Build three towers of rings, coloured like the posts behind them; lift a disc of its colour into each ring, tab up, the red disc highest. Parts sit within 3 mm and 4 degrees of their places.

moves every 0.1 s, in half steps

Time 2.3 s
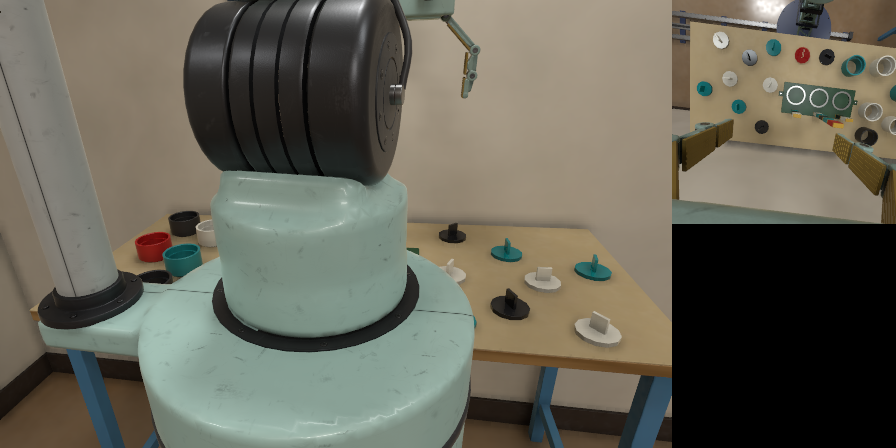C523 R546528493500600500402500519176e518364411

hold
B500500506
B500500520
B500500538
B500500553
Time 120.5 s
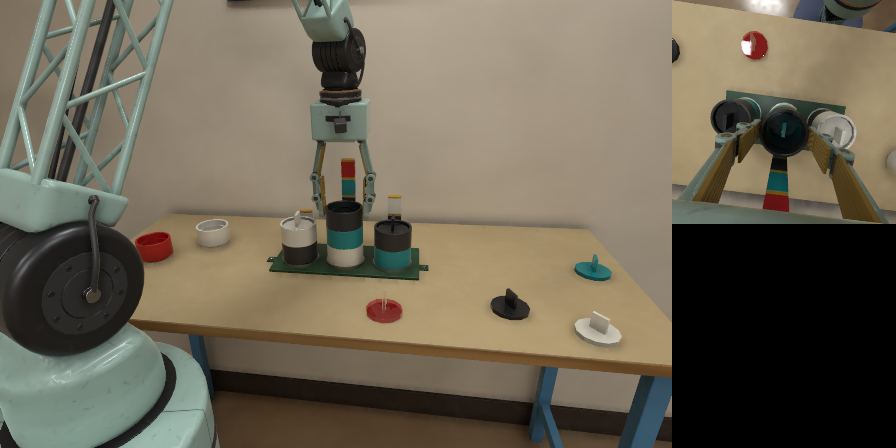C523 R502587482500600500402500518094e462412417

hold
R500484500
R500458500
R507442495
R522450486500498500500
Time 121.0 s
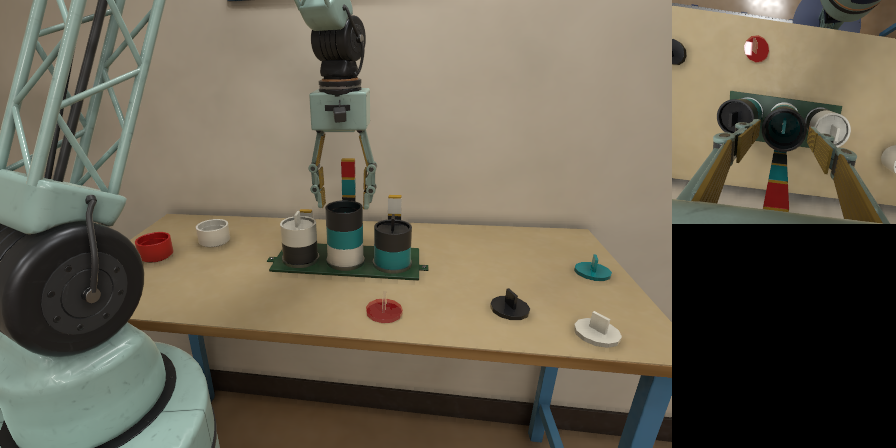C523 R503579481501600500402501518093e459409412

R548466470500496500500
R573482454500492500500
R590498443498488500460
R594514440498486500460
R594524440498486498460
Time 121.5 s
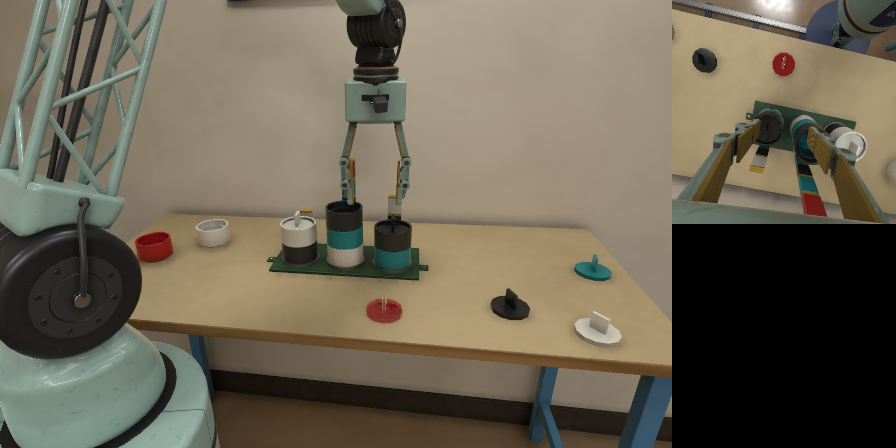C523 R522576469499600501400499509091e467409405

R594528440497486496460
R594532440497486496460
R593532438497486496469
R593530438497488496500
R594528440497488494500
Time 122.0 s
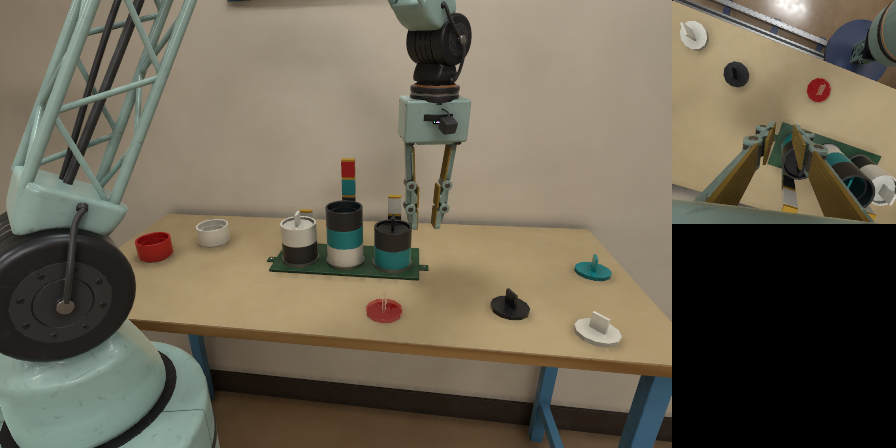C523 R547584453498600501400498496034e484414401

R594530440499486494500
R594532440499486496500
R592536442497486496500
R590542443497486494500
R583546448497488494500
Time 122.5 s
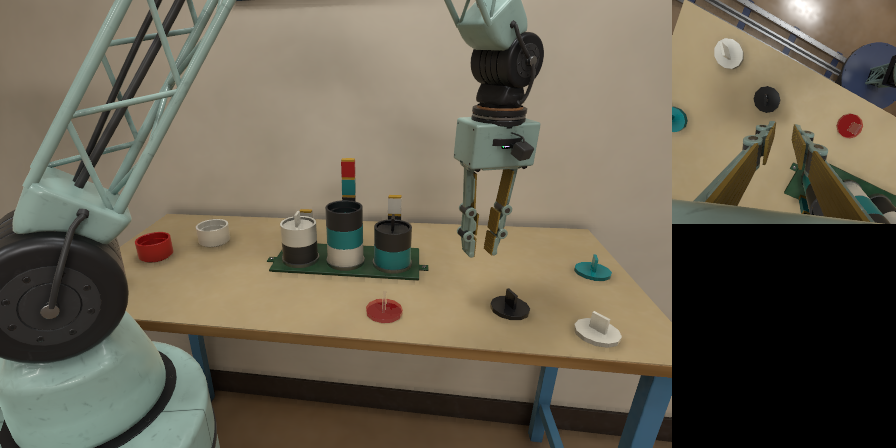C523 R571593437498600501402498482034e503422397

R573546454497490494500
R553542467
R531536479499498496500
R515524492499498496500
R506512497
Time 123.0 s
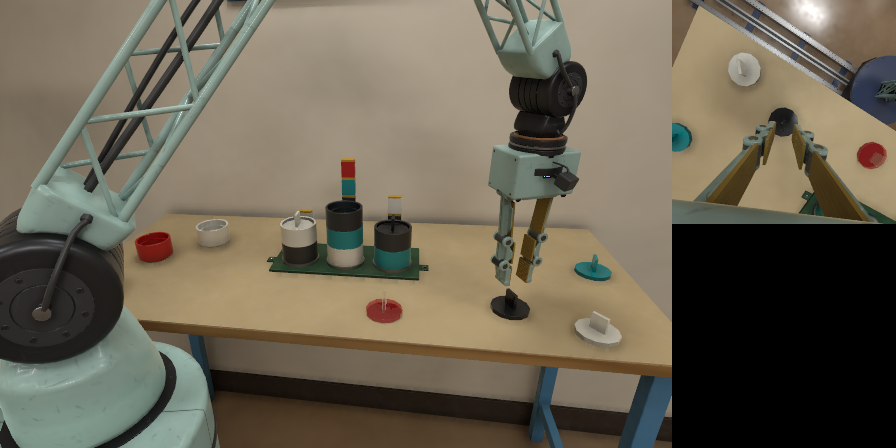C523 R584603429498600501403499477034e514430395

hold
hold
hold
R500510500
R500522500
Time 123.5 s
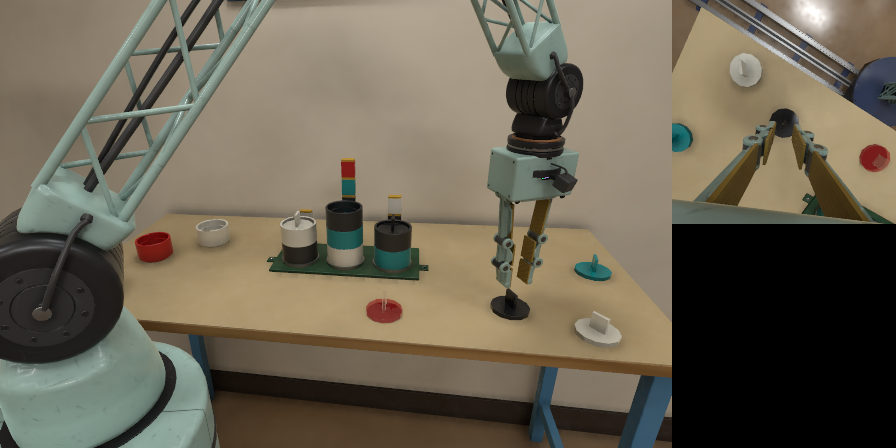C523 R584603429500600500403500477034e514430396

R500536500
R500540500
R500540500
R500532500500500498466
R500520500
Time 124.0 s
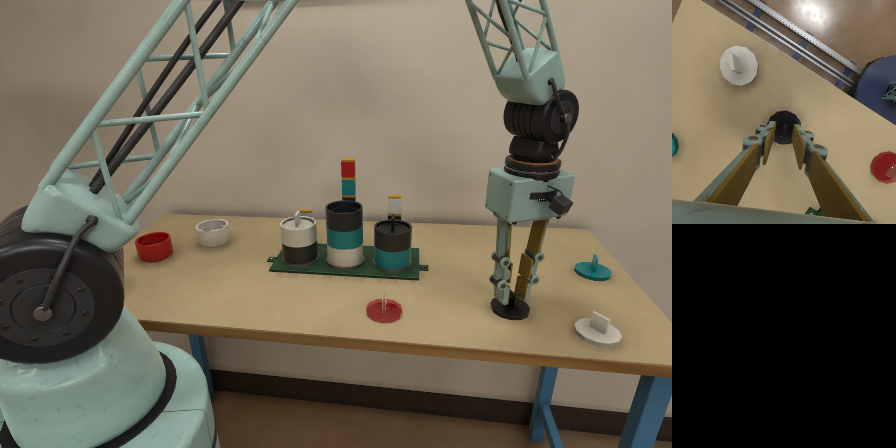C523 R584613429500600500403500477034e520435398

R500512500
R500506500
hold
hold
hold
hold
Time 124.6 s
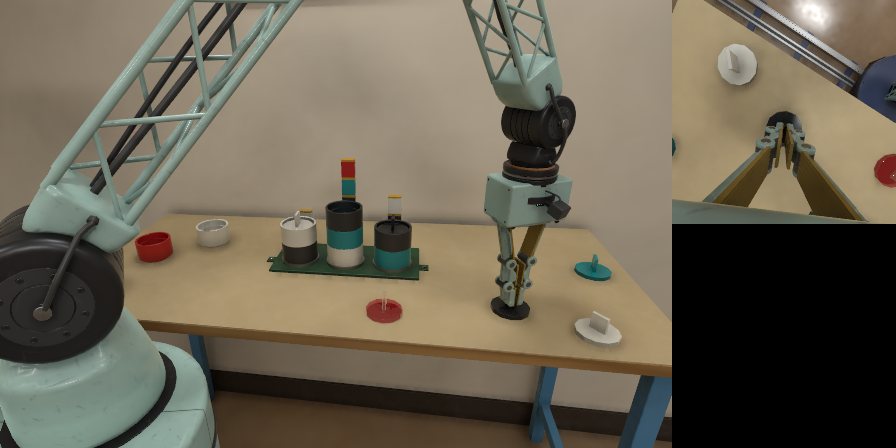C523 R584615429500600500403500477005e520436399

R500486500
R498470502
R487458508500502500500
R473454519
R450448530500506502500
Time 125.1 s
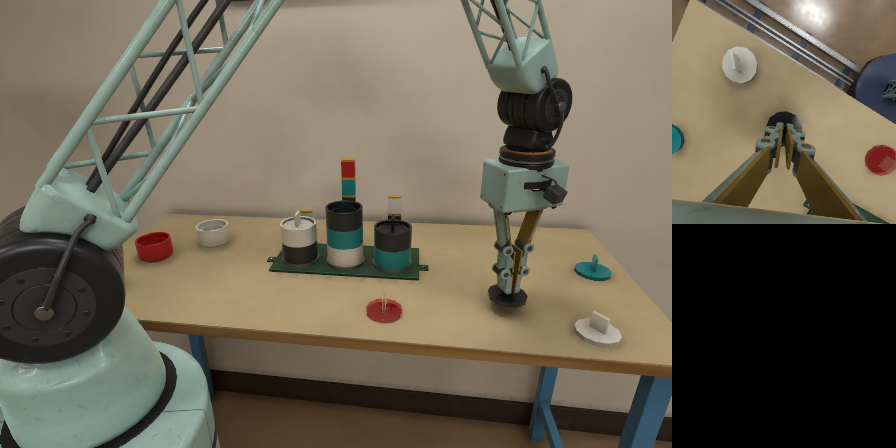C523 R581607431501600500402501478005e514430398

R434444541500510502500
R425444547500512502500
R421446549500512502500
R419450552501512504500
R419452552501512506500
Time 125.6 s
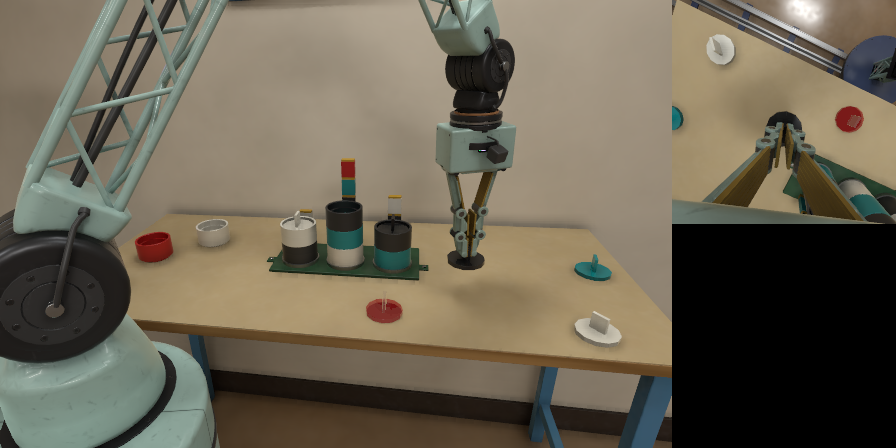C523 R561592443502600500401502489005e495419400

R417456552501512506500
R417458552501512504500
R417458552501512504500
R417456552501512504500
R418456554501512506500
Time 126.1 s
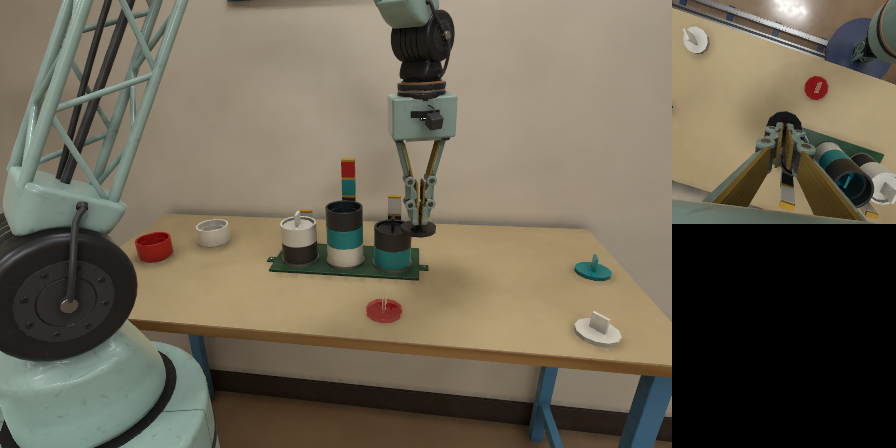C523 R539580457502600499400502500005e476411402

R418454554501512506500
R420456556503512504500
R418458556503512504500
R416468556501512504500
R414478557501512506500
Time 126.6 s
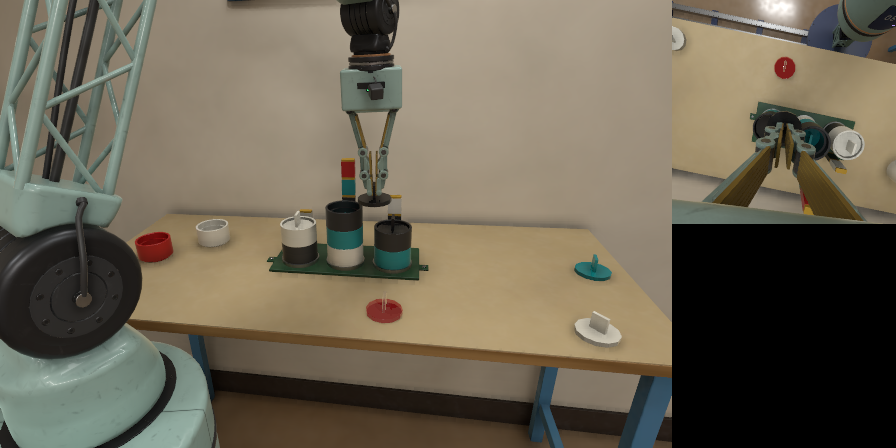C523 R517569472502600499401502512005e461406403

R424494553503510506500
R436508543503506506500
R458520527
R480522513501502504500
R495514505
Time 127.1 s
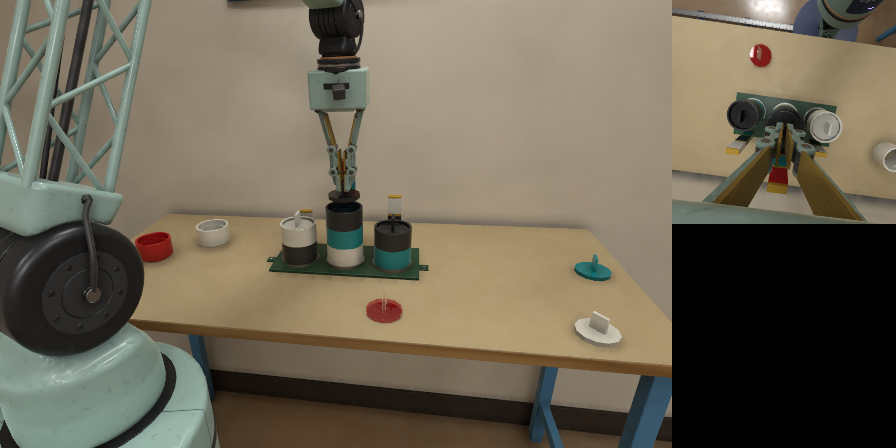C523 R502571481501600499402501517005e456407408

R499506504502500502500
hold
R500500500
R500502498
R500508498
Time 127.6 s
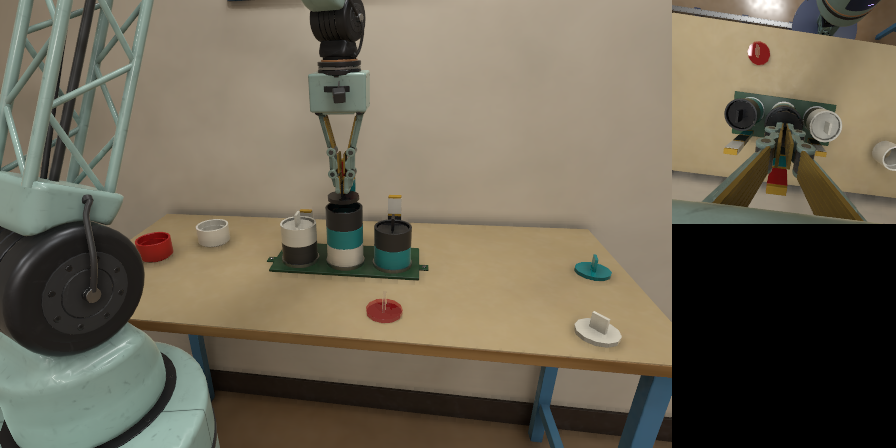C523 R502572481500600500402500517005e456407408

R502514498
R502518498
R500518498
R500516500
R500516500
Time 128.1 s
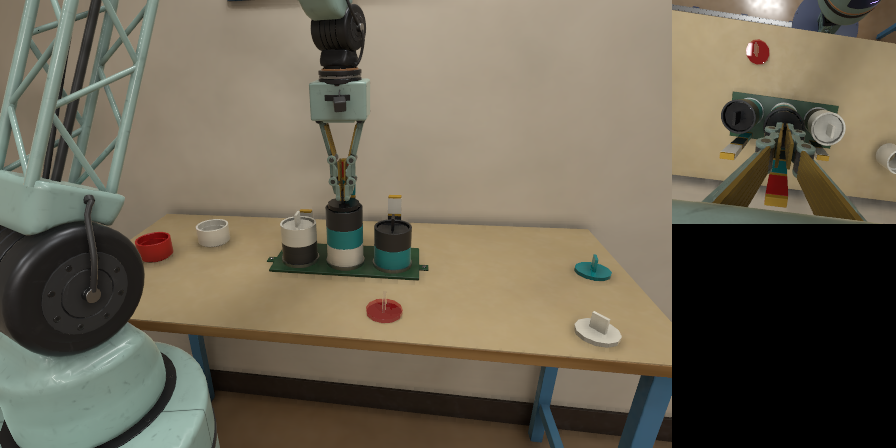C523 R502577481500600500402500517005e458408411

R500518500
R500518500
R500516500
R500512500
R500506500
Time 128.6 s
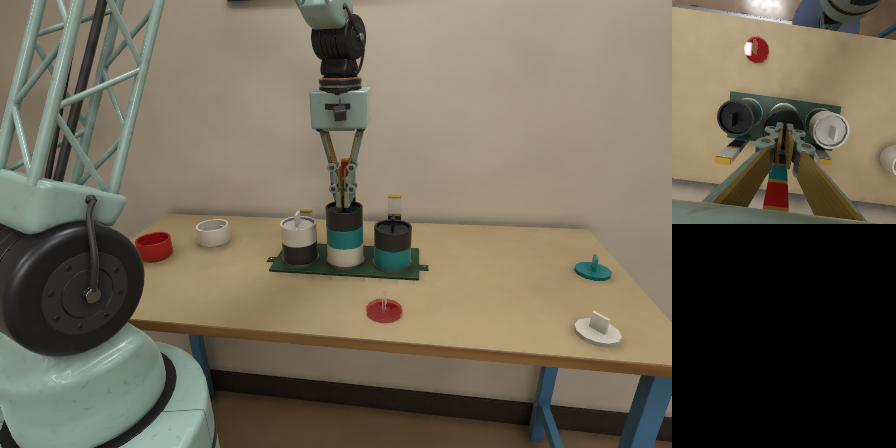C523 R502580481500600500402500517005e459409413

hold
hold
R500506500500500500516
hold
hold
hold
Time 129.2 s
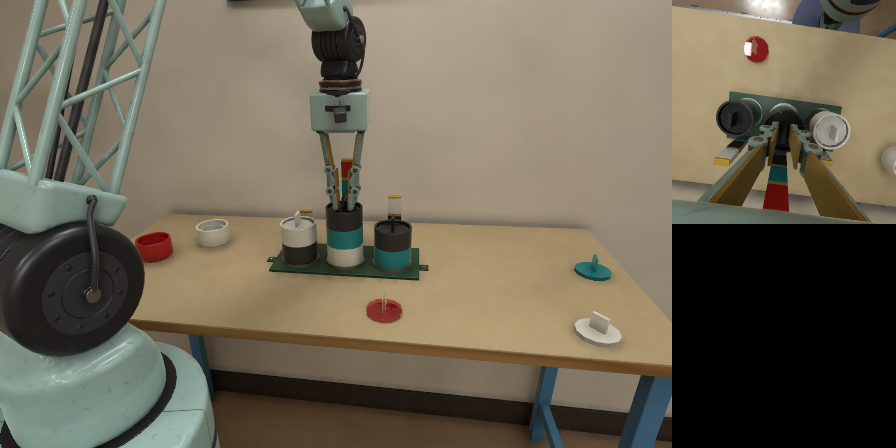C523 R502581481500600500402500517022e460410414

R500482500
R500456500
R492442503
R477452510
R455470520
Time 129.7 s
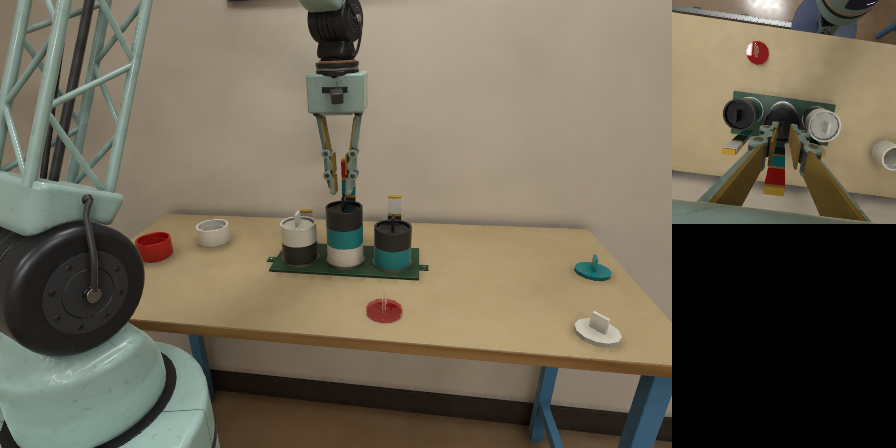C523 R500571482500600500402500518022e455406408

R428484530
R411498539500500500540
R405512542500500502540
R405524542500500502540
R405532540501500504540
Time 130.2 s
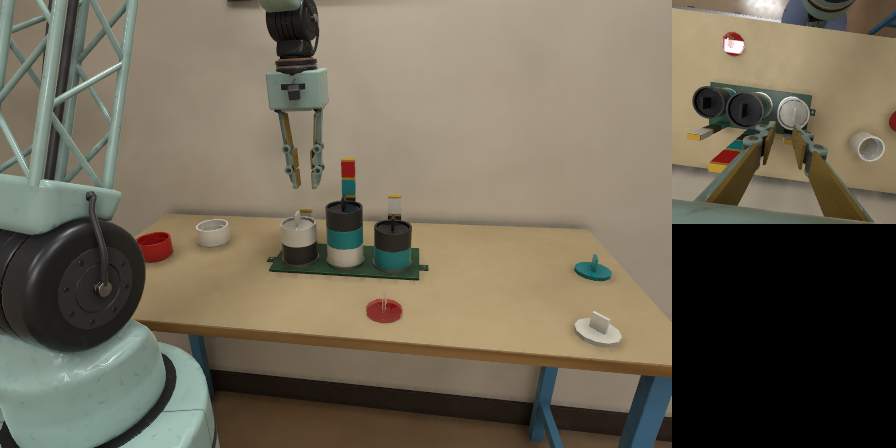C523 R477572492502600499402502518041e444406412

R405534538501500504540
R407534539501500504540
R405532540503500504540
R405530538503498506539
R405528538
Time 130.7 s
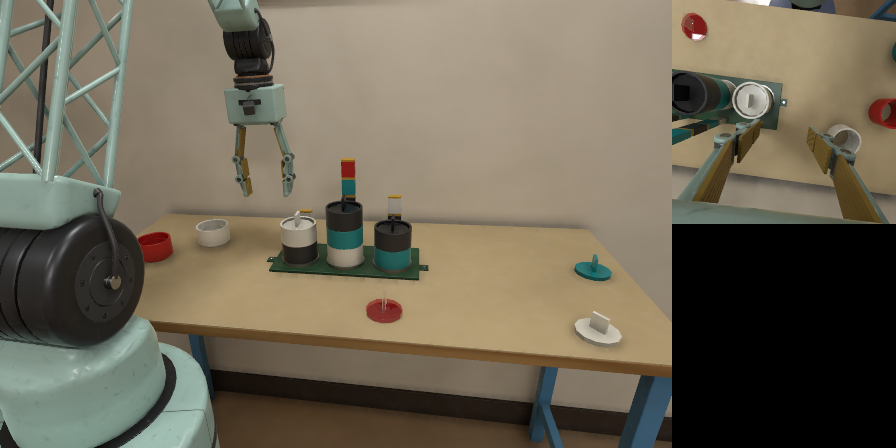C523 R452580502502600499402502518099e434410424

R405530542
R405530540
R405534540
R407536539
R409540539503500504500
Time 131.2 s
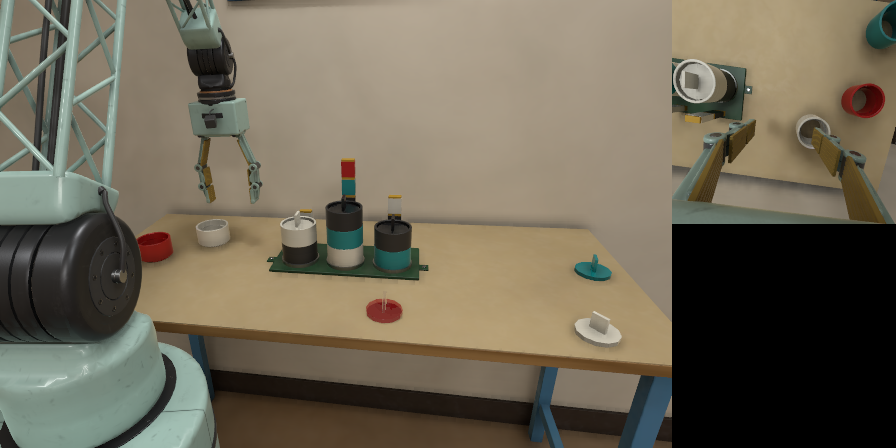C523 R426589513502600499402502517110e423416436

R417542536
R430542530
R451540520
R470534513
R487522506
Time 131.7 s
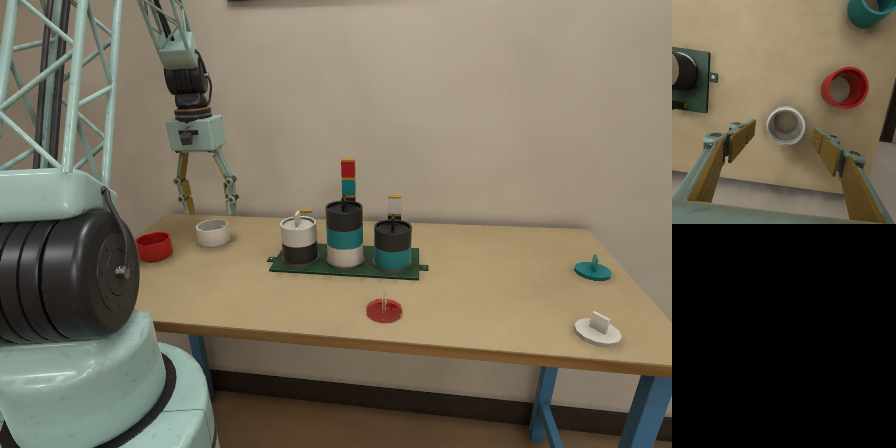C523 R410599520502600499402502517110e414423446

hold
hold
hold
hold
hold
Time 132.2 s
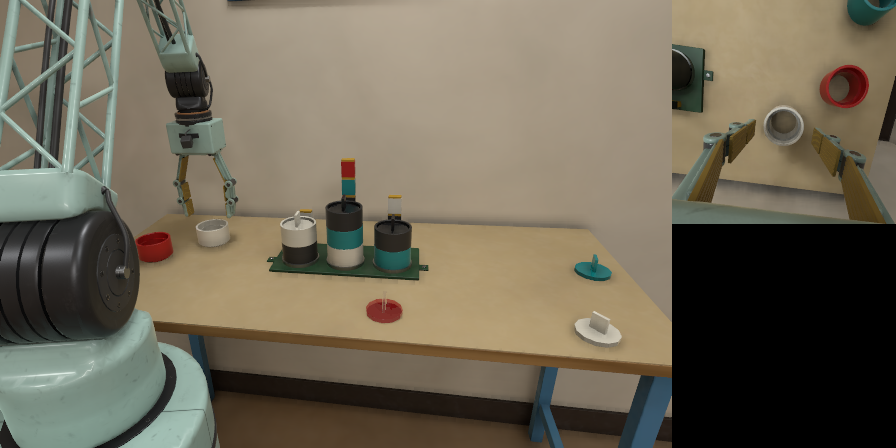C523 R410600520500600500401500517110e414423447

R500510500
R500522500
R500534502
R500538500
R500540500
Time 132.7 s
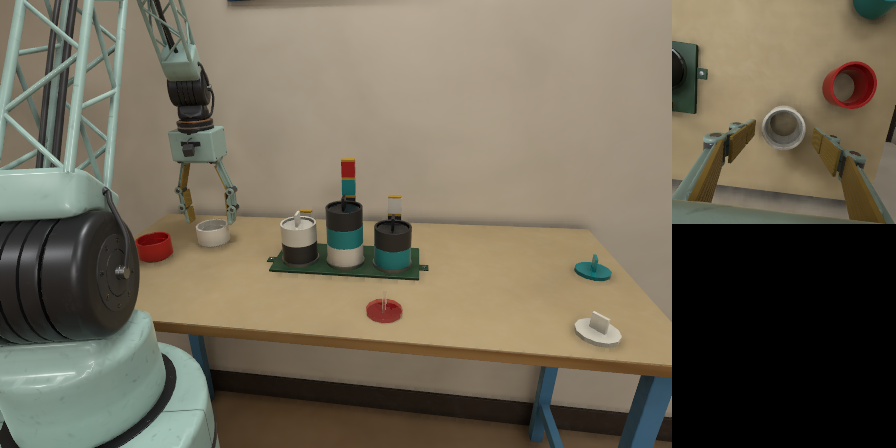C523 R410607521500600500402500517110e414427451

R500532500500500500460
R500520498500500500460
R500512498500500500460
R500506500502500500460
R500502500502500500460
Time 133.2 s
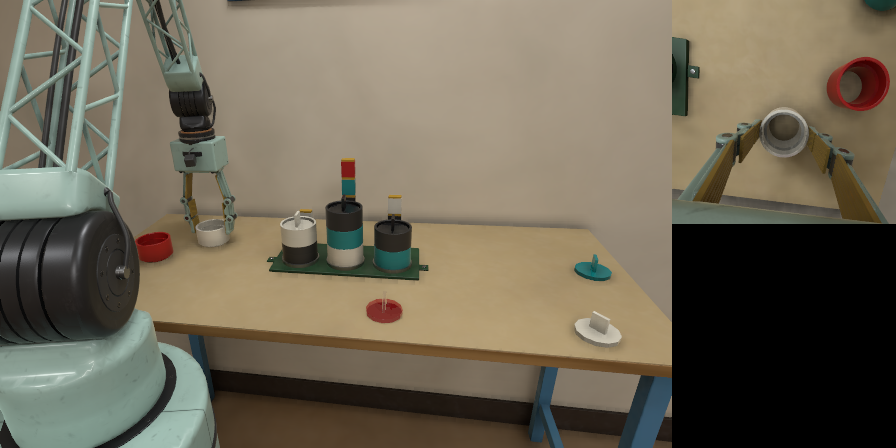C523 R410612520500600500402500517088e414429455

R500502500500500500490
R500502500498500500490
R500502500500500500490
hold
hold
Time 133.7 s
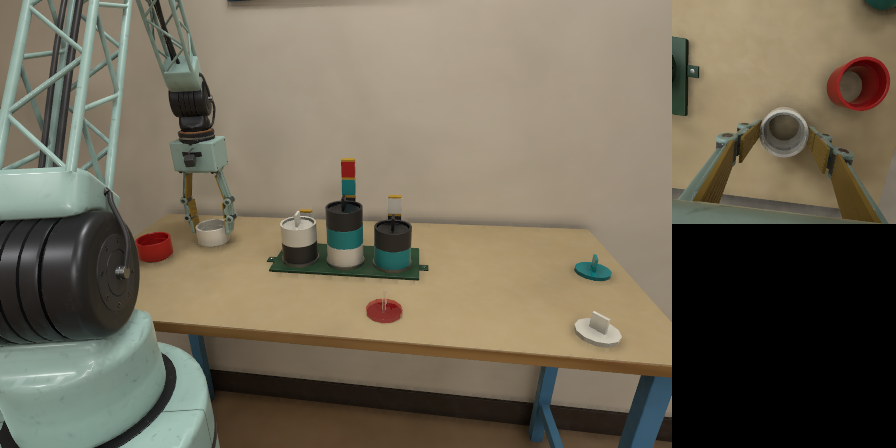C523 R410612520500600500402500517088e413429454

hold
hold
R500486500
R502470500
R515458493
R534456486
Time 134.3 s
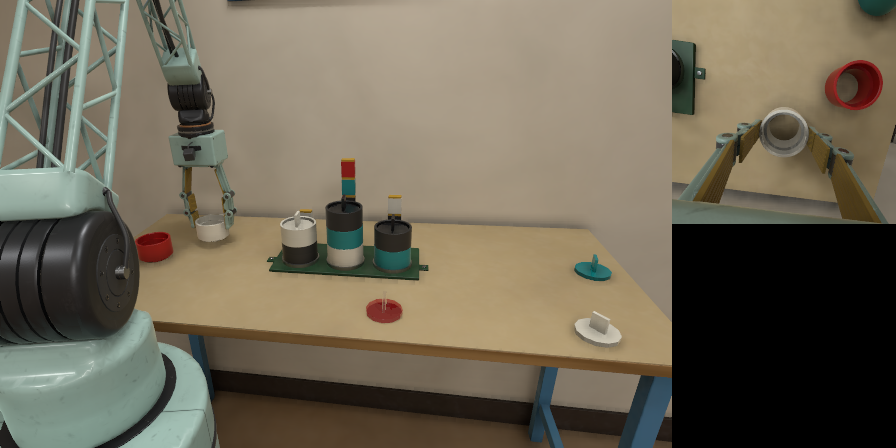C523 R411607520501600500402501517088e414426451

R557450477
R572444470
R584444466
R587444463
R587446463
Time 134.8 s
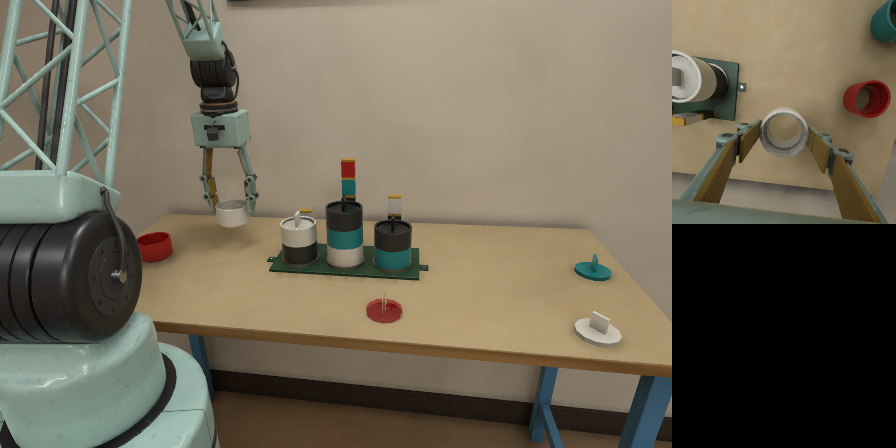C523 R430593512499600501402499517088e426416436

R587446463
R587448463
R589448463
R589450463
R589452463
